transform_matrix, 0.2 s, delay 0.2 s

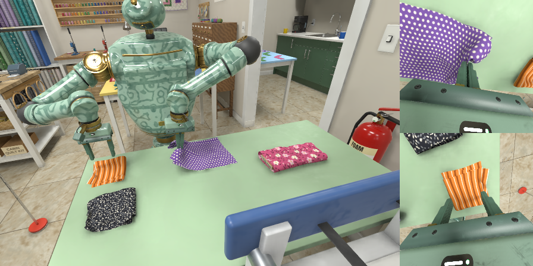R 368 -256 898, 0 0 -100, 0 -100 0, 66. L 376 43 882, 1 -9 -100, 1 -100 9, 2. Base. Camera 1054 -18 1338, -84 18 -51, 24 97 -5
right matrix: 1.000 -0.004 -0.004 0.368 -0.004 -1.000 -0.004 -0.256 -0.004 0.004 -1.000 0.898; gripper: 0.066
left matrix: 1.000 0.007 0.011 0.376 0.008 -0.996 -0.086 0.043 0.010 0.086 -0.996 0.882; gripper: 0.002
base: 0.000 0.000 0.000

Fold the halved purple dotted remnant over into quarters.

right matrix: 1.000 -0.004 -0.005 0.368 -0.004 -1.000 -0.005 -0.257 -0.005 0.005 -1.000 0.898
left matrix: 1.000 0.000 0.003 0.375 0.001 -0.968 -0.251 0.080 0.003 0.251 -0.968 0.905; gripper: 0.001
